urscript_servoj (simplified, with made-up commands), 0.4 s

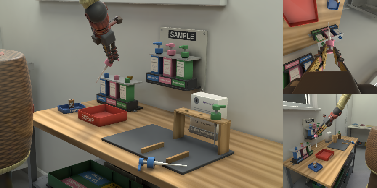R joints -15 -4 74 78 -74 -28 -95, 602 280 267, 44 58 -69, -31 82 48, 23. Torso joints 419. Base. Camera -69 -1326 517, 44 87 -23, 89 -45 1
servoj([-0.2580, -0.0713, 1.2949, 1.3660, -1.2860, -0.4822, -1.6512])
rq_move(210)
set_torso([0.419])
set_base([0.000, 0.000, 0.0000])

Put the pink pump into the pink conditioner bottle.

servoj([-0.3624, -0.0665, 1.4365, 1.0783, -1.2487, -0.4489, -2.0879])
rq_move(228)
set_base([0.000, 0.000, 0.0001])
